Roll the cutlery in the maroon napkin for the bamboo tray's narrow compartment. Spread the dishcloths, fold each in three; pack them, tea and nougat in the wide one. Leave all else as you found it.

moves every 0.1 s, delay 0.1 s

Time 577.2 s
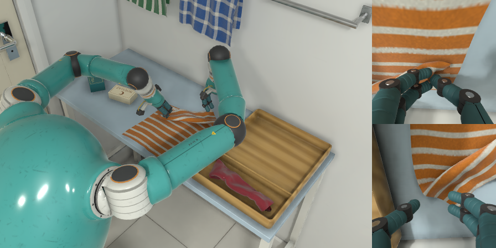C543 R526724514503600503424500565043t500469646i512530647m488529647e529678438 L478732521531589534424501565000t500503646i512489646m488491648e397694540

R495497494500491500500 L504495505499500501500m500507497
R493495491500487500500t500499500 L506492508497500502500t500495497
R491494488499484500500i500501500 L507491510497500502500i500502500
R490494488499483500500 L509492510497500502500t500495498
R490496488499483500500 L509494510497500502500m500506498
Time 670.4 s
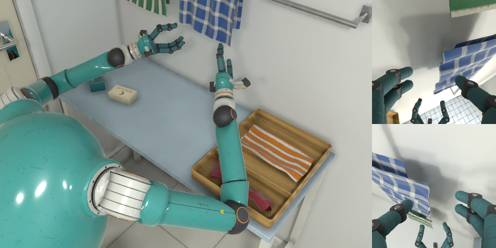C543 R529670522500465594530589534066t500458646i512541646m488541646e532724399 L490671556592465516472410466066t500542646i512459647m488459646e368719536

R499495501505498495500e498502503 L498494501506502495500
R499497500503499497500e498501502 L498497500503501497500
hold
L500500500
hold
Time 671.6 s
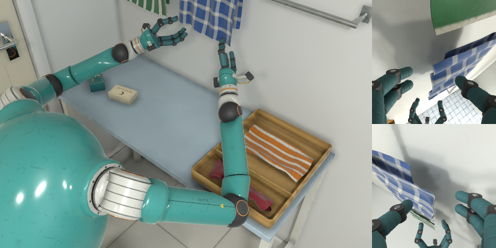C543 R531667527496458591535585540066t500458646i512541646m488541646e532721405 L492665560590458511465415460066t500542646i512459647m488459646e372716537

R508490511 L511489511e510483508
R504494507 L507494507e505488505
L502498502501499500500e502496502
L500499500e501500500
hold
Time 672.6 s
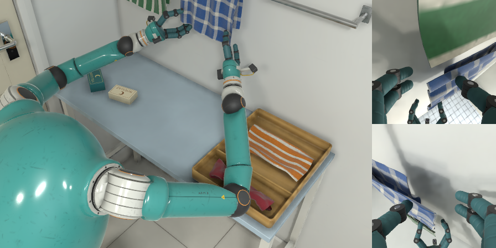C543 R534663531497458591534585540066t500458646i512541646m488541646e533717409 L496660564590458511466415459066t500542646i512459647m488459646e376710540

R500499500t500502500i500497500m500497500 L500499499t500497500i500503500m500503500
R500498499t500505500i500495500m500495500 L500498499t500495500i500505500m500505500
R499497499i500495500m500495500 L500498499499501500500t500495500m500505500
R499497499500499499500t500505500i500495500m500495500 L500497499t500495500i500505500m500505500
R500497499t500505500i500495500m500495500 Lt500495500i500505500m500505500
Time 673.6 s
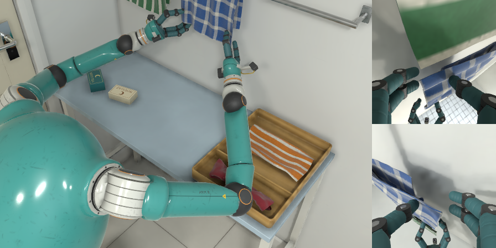C543 R534661531496458591535585540045t500469646i512530647m488530647e534716408 L496659564590458511465415460044t500531646i512470647m488470647e376709540

Rt500506500i500495500m500495500 Lt500495500i500505500m500505500
Rt500506500i500495500m500495500 Lt500495500i500505500m500505500
Rt500506500i500495500m500495500 Lt500495500i500505500m500505500
Rt500506500i500495500m500495500 Lt500495500i500505500m500505500
Rt500506500i500495500m500495500 Lt500495500i500505500m500505500
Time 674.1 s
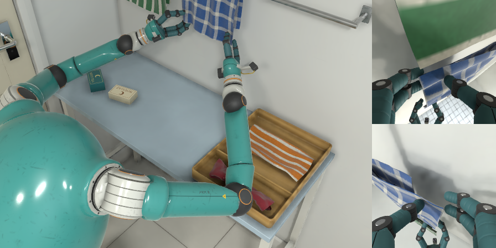C543 R534661531496458591535585540029t500477646i512523647m488523647e534716408 L496659564590458511465415460029t500523646i512477647m488477647e376709540

Rt500506500i500495500m500495500 Lt500495500i500505500m500505500
Rt500506500i500495500m500495500 Lt500495500i500505500m500505500
Rt500506500i500495500m500495500 Lt500495500i500505500m500505500
Rt500506500i500495500m500495500 Lt500495500i500505500m500505500
Rt500506500i500495500m500495500 Lt500495500i500505500m500505500
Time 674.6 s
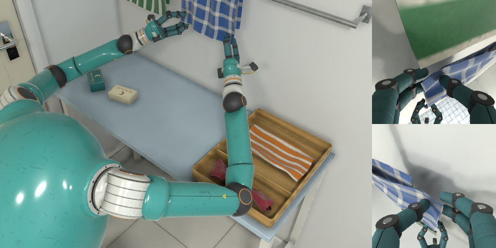C543 R534661531496458591535585540013t500486646i512516647m488516647e534716408 L496659564590458511465415460015t500516646i512484647m488484647e376709540

Rt500506500i500495500m500495500 Lt500495500i500505500m500505500
Rt500506500i500495500m500495500 Lt500495500i500505500m500505500
Rt500506500i500495500m500495500 Lt500495500i500505500m500505500
Rt500505500i500495500m500495500 Lt500495500i500506500m500505500
Ri500494500m500494500 Lt500495500i500506500m500505500
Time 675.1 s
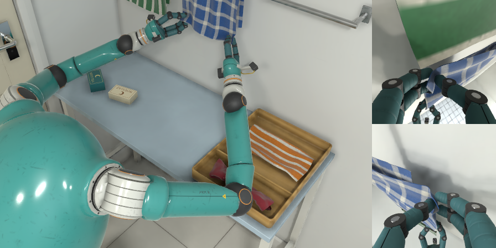C543 R534661531496458591535585540000t500495646i512509647m488509647e534716408 L496659564590458511465415460000t500508646i512491647m488491647e376709540

Ri500493499m500493499 Lt500495500i500506500m500506500
Ri500492499m500492499 Lt500494499i500507499m500506499
Rt500508497i500494498m500495498 Lt500494497i500506497m500505498
Rt500514493i500490495m500490495 Lt500486493i500512494m500510495
Rt500520489i500485492m500486492 Lt500481490i500516492m500515493
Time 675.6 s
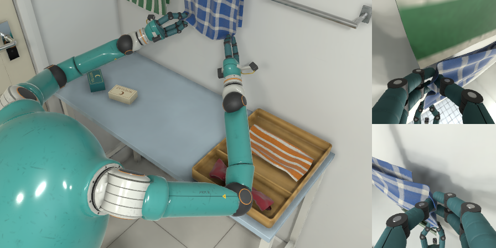C543 R534661531496458591535585540000t500494648i512506648m488506648e534716408 L496659564590458511465415460000t500507647i512494648m488494648e376709540

Rt500520488i500484492m500484492 Lt500479489i500517492m500516492
Rm500485493
Rt500519490 Lm500515493
hold
hold
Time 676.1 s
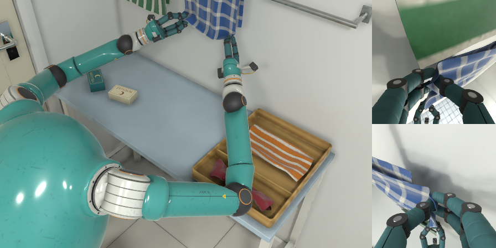C543 R534661531496458591535585540000t500496646i512505647m488505647e534716408 L496659564590458511465415460000t500506647i512494648m488495648e376709540

hold
hold
hold
hold
R496497494498501502500e497507498 L496497493498499501500
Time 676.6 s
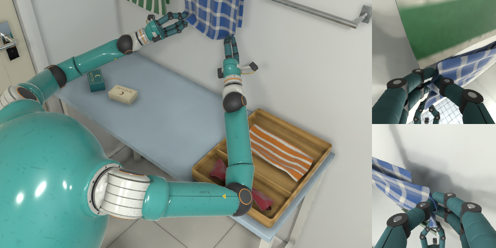C543 R534661531496458591535585540000t500496646i512505647m488505647e534716408 L496659564590458511465415460000t500506647i512494648m488495648e376709540

R492493488497502504500e493514498 L493494487496499503500
R490492486496501504500e491516499 L492493484496499503500e500514494
R491492486496501504500 L492493485496498503500e503517493
R492493486497501504500 L492494485495499503500e504515493
R493493487497502504500 L492494486496499503500e504511494
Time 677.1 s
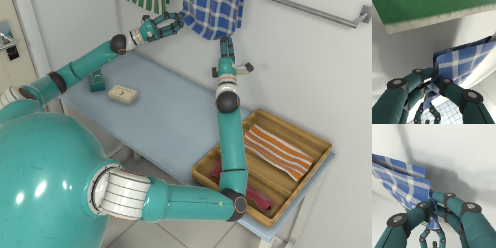C543 R530658524501464593530589534000t500496646i512505647m488505647e531722408 L492656557592464516471411465000t500506647i512494648m488495648e375715538

R495496492 L495496491e503506497
Le501502499
L501500500
hold
hold
hold
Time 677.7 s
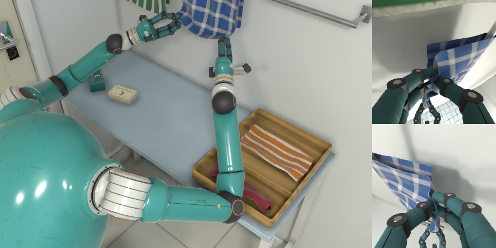C543 R528657522503466594528591532000t500496646i512505647m488505647e529724408 L491655554593466517473409468000t500506647i512494648m488495648e377718536

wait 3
B499497500
B498491500
B496483500
B495475500
B494471500
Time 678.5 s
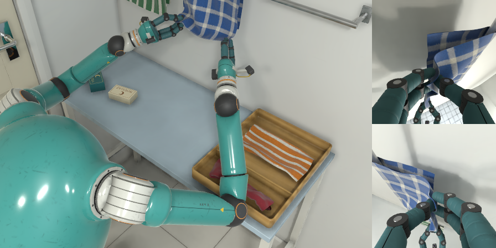C543 R531657518503466594528591532000t500497646i512505647m488505647e531724405 L494655550592466517473409468000t500506647i512494648m488495648e379718533

B493471500
B494474499
B495478499
B497485500
L500501501499500500500
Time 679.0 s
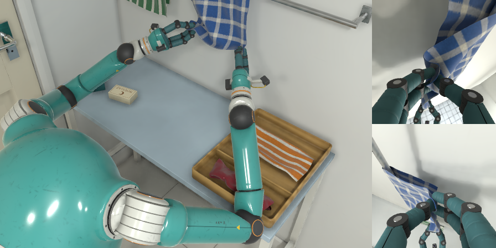C543 R541657505504466594528591532000t500497646i512505647m488505647e541724393 L503655537593466517473409468000t500506647i512494648m488495648e388718521

hold
R498500502
hold
hold
hold
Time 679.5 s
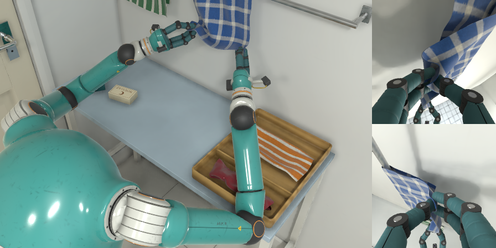C543 R541657505503466594528591532000t500497646i512505647m488505647e541724392 L503655537593466517473409468000t500506647i512494648m488495648e389718520

hold
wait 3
R497497498498500501500 L497498498498500501500
R494494496497500503500 L494495496496500503500
R491491494495500505500 L491492493495499505500
R490490492493501506500 L489491492494499505500
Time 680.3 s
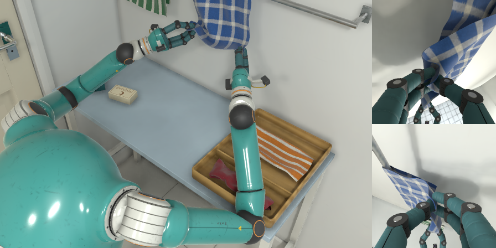C543 R540655504504468595526592530000t500497646i512505647m488505647e541724392 L502654536593469518475408471000t500506647i512494648m488495648e389718520

R489489490493501506500 L488490491493499506500
R488490491493501506500 L488491491493499506500
R488489491493501506500 L488491491493500506500
R488489490493501506500 L488491490493500506500
R487489489493500506500 L487490489493499506500
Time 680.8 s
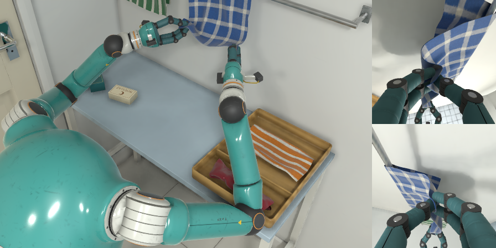C543 R534650499509481598515597517000t500497646i512505647m488505647e542720398 L496649532596482523485403483000t500506647i512494648m488495648e388714522

R487490489493500506500 L487491489493499506500
R487490489493501506500 L486491489493499506500
R486490489493501506500 L486492489493499506500e494480507
R486491489493500506500 L486492489493500506500
R488493490493500506500 L487493490493500506500
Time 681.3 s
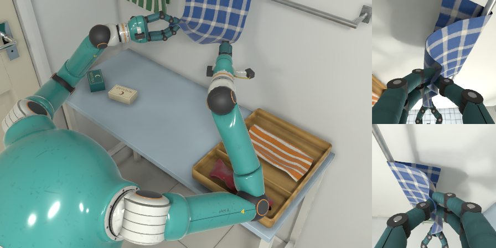C543 R526645493511495599504600504000t500497646i512505647m488505647e544711403 L488645526596496527497400496000t500506647i512494648m488495648e386705525

R489495491493500506500 L489495491493500506500
R490496492493500506500 L490496492493500506500
R490497492493500506500 L490497492493500506500
R490497491493500506500 L490498492493500506500
R490497491493500506500 L490498491493500506500
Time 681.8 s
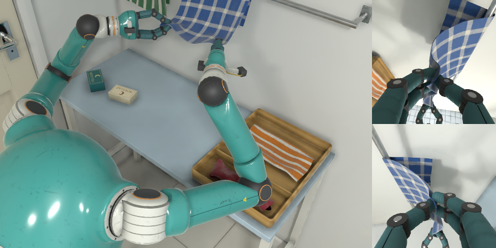C543 R520643488511510599492599491000t500496646i512505647m488505647e545702408 L482642521596510526508401509000t500506647i512494648m488495648e385695528

R489497491493500506500 L490497491493500506500
R489497491493500506500 L489497490493501506500
R488497490492500506500e503477503 L488497490493501506500
R488497489492500506500e507472496 L488496490493500506500
R488496489493500505500e507472494 L488496489493500507500
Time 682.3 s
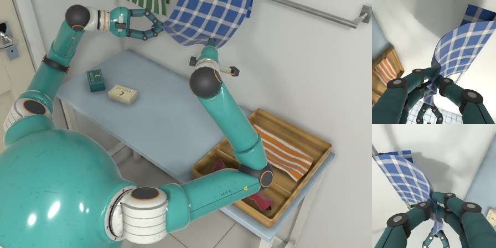C543 R514641483509524597481596478000t500496646i512505647m488504647e546691412 L475641515594524524519404522000t500506647i512494648m488495648e384687529

R488496489493500506500e506473494 L488497489493500507500
R488496489493500506500e505473493 L488497489493500506500
R488496488493500506500e504475493 L487496488493500506500
R487495487493500506500e503474493 L487495488493500506500
R486496487493500506500e502473492 L487496488493500506500
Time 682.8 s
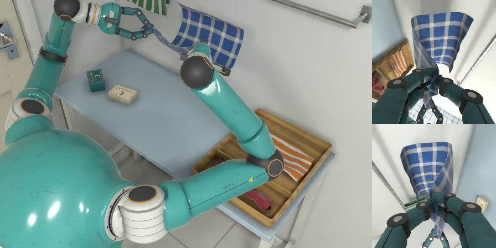C543 R507640476506537593471589466000t500496646i512505647m488504647e549676408 L468640509590538520529411535000t500506647i512494648m488495648e384677529

R486495487493500506500e502474491 L486496487493500506500
R486495487493500506500 L485495486493501506500
R486495487493500506500e500475490 L486494487494501506500e494481498
R488496489494499505500e501478487 L489496490495500505500e490483498
R492496491496499504500e500484492 L491496492496500504500e490487496
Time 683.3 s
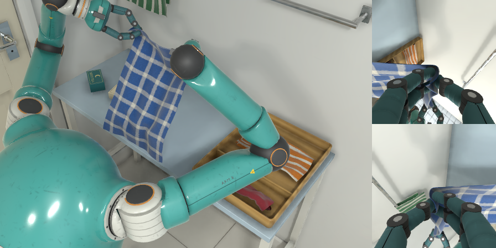C543 R499638469501550587461580455000t500496646i512505647m488504647e549662404 L460638502586550514539420546000t500506647i512494648m488495648e383668529

R496498496497500502500 L495498495497500502500
R499499499499500501500
hold
hold
hold
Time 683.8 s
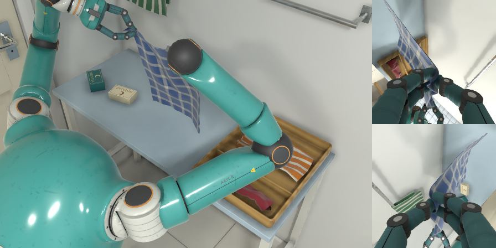C543 R497637467499553585458577451000t500496646i512505647m488504647e549658402 L458637500584553512542424549000t500506647i512494648m488495648e380665528

hold
hold
hold
hold
hold
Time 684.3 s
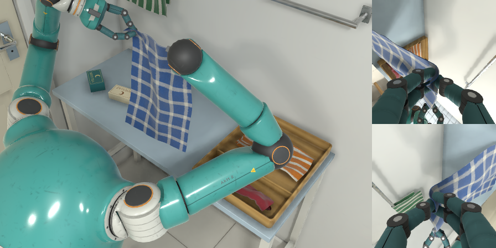C543 R497637466499553585458577451000t500496646i512505647m488504647e549658402 L458637500584553512542423549000t500506647i512494648m488495648e380665528

hold
hold
hold
hold
hold
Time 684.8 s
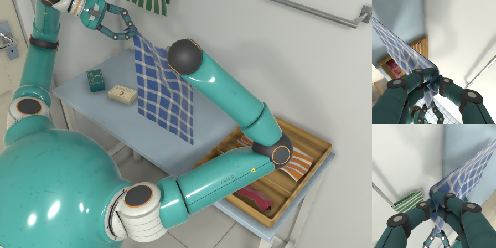C543 R497637466499553585458577451000t500496646i512505647m488504647e549658402 L458637500584553512542423549000t500506647i512494648m488495648e380665528

hold
hold
hold
hold
hold
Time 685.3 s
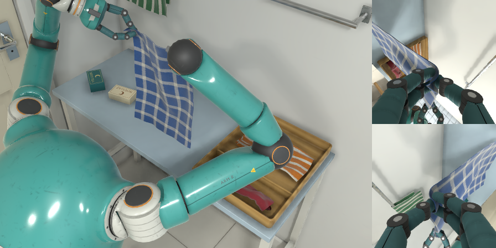C543 R497637466499553585458577451000t500496646i512505647m488504647e549658402 L458637500584553512542423549000t500506647i512494648m488495648e380665528

hold
hold
hold
R501500501 L501500501
R504501506500501499500e503499494 L504501506501500500500
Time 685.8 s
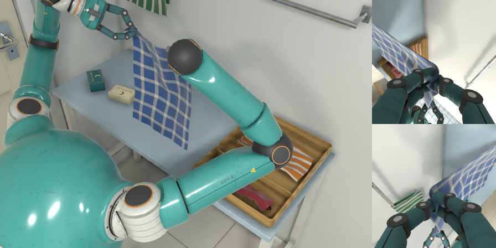C543 R497637466499553585458577451000t500496646i512505647m488504647e549658402 L458637500584553512542423549000t500506647i512494648m488495648e380665528

R508503512e503496489 L509502512502499500500
R513504518501501498500e502501494 L513504519502498500500
R518504523501502497500e501506501 L516505523503498500500
R518505525501502497500e500507504 L518505525503498499500
R518506525501502497500 L518505525503497499500
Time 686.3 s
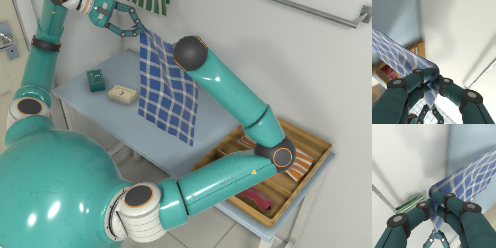C543 R502638474502553585460578453000t500496646i512505647m488504647e550658400 L463638507583553515541422547000t500506647i512494648m488495648e382667528

R518505525501503497500 L518505525503497500500
R519505524501503497500 L518505525503498499500
R518505524501502498500 L518505525503498499500
R518506524501502498500 L518505525503497500500
R519505524501503497500 L518505524503497500500
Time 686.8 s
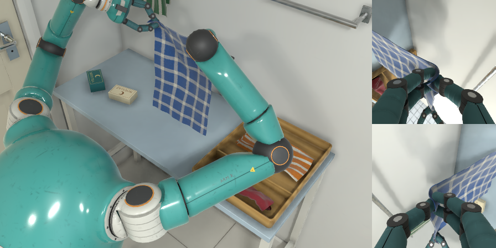C543 R513641488509552585462581455000t500496646i512505647m488504647e550662403 L474641522583551521538419545000t500506647i512494648m488495648e385671529

R519505524501503497500 L518505524504498499500
R518505524502502497500 L518506525504498499500
R518506525502502497500 L518505525503498499500
R519506524502502497500 L518505524503498499500
R519506524501502497500 L518505524503497499500
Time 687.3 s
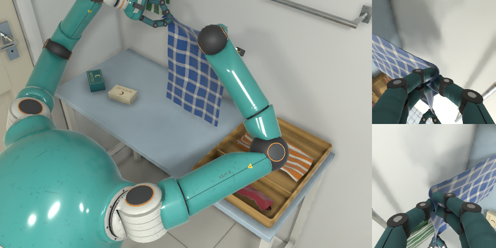C543 R523644502515549586464584458000t500496646i512505647m488504647e549665407 L484644535582549528536416541000t500506647i512494648m488495648e390673529

R518505524501502498500 L519506524503497499500
R518505524502502498500 L518505525503498498500
R518506524502502497500 L518506524503498498500
R519506523502502497500 L518506524503498499500
R517505521502502497500 L517505522503498499500
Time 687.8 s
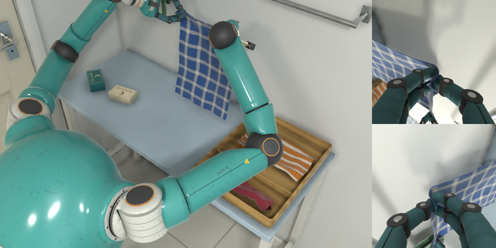C543 R533647515520546586467586461000t500496646i512505647m488504647e547667412 L494647549582546534533414538000t500506646i512494648m488495648e396675529

R515505519501502498500 L515504519502498499500
R511504515501502498500 L511504514502499499500
R508502511 L507502511502499499500
R504501505 L504501506
R501500501
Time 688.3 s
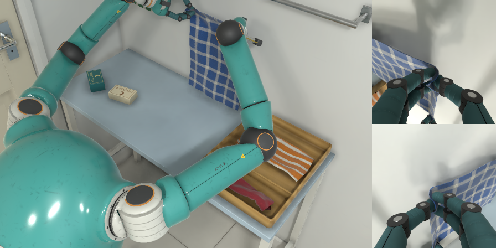C543 R541649525525544586469588464000t500497646i512505647m488504647e544668416 L501649559582544537531412535000t500506646i512494648m488495648e401676528

hold
hold
hold
hold
hold
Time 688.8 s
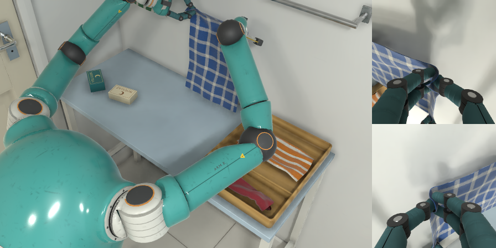C543 R541649525525544587470588464000t500497646i512505647m488504647e544668416 L502649559582543538531412535000t500506646i512494648m488495648e401676528

hold
hold
hold
hold
hold
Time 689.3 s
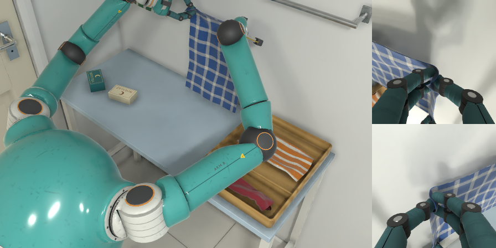C543 R541649525525544587470588464000t500497646i512505647m488504647e544668416 L502649559582543538531412535000t500506646i512494648m488495648e401676528

hold
hold
hold
hold
hold
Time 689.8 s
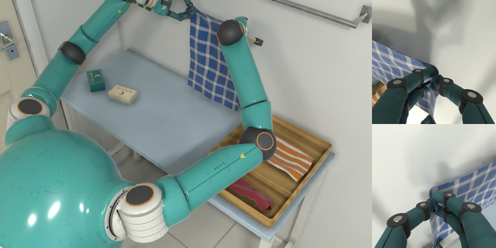C543 R541649525525544586470588464000t500496646i512505647m488504647e544668416 L502649559582543538531412535000t500506646i512494648m488495648e401676528

hold
hold
hold
hold
hold
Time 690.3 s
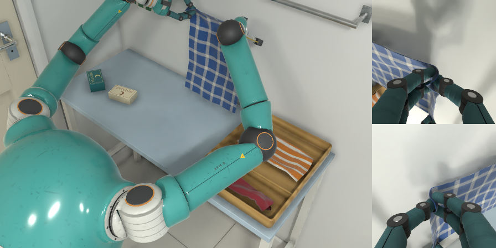C543 R541649525525544587470588464000t500496646i512505647m488504647e544668416 L502649559582543538531412535000t500506646i512494648m488495648e401676528

hold
hold
hold
hold
hold
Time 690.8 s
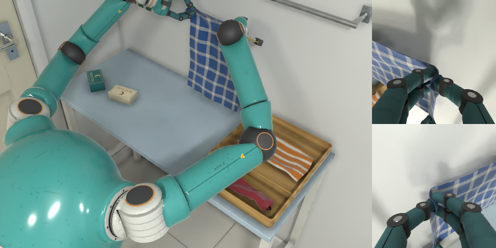C543 R541649525525544587470588464000t500496646i512505647m488504647e544668416 L502649559582543538530412535000t500506646i512494648m488495648e401676528

hold
hold
hold
hold
hold
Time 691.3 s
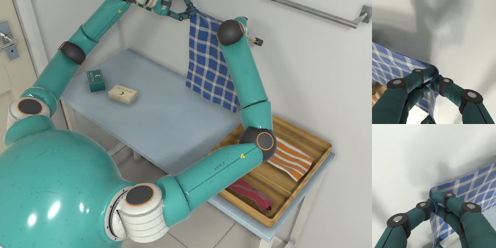C543 R541649525525544587470588464000t500496646i512505647m488504647e544668416 L502649559582543538531412535000t500506646i512494648m488495648e401676528

hold
hold
hold
hold
hold
R503501503 L503501503
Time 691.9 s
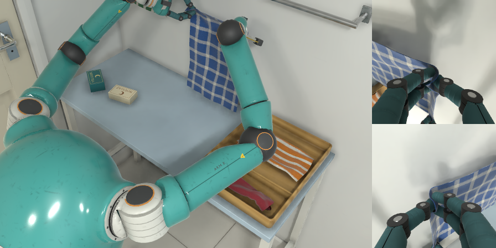C543 R541649525525544587470588464000t500496646i512505647m488504647e544668416 L502649559582543538531412535000t500506646i512494648m488495648e401676528

R506501507 L505502506
R506502508 L506503507
R506502507 L506503508500499500500
R506501507 L506502508
R506501507 L506502507
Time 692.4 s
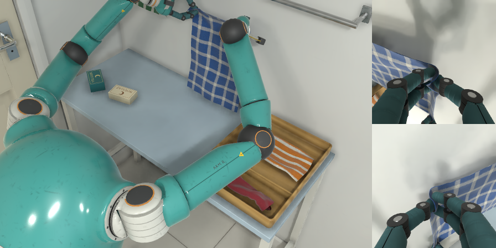C543 R544650528525544586470588464000t500496646i512505647m488504647e543668418 L504650562582543538530412536000t500506646i512494648m488495648e403676528

R504502504
R501501502
R500500500
hold
hold
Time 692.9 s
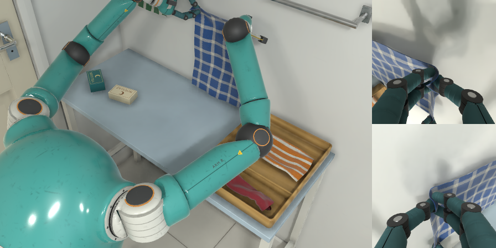C543 R545650530525544586470588464000t500496646i512505647m488504647e542668419 L506651564582543538530412536000t500506646i512494648m488495648e405676528

hold
hold
hold
hold
R500506500 L500507500
